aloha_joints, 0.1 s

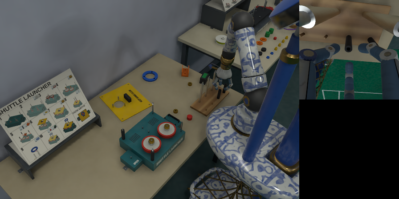R joints 21 40 -15 116 22 26 51, 399 -226 853, 0 0 -100, -24 -97 0, 42, tips 0 -29 147, 25 14 147, -25 15 146. Torso joints 586. Base. Camera -353 924 2022, 56 -44 -70, -62 -78 0
[0.375, 0.704, -0.255, 2.027, 0.378, 0.462, 0.895, 0.29, 0.000, -0.029, 0.147, 0.025, 0.014, 0.147, -0.025, 0.015, 0.146, 0.586, 0.000, 0.000, 0.000]

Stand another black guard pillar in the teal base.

[0.391, 0.751, -0.232, 2.021, 0.399, 0.419, 0.886, 0.23, 0.000, -0.024, 0.147, 0.020, 0.011, 0.147, -0.022, 0.013, 0.147, 0.586, 0.000, 0.000, 0.000]
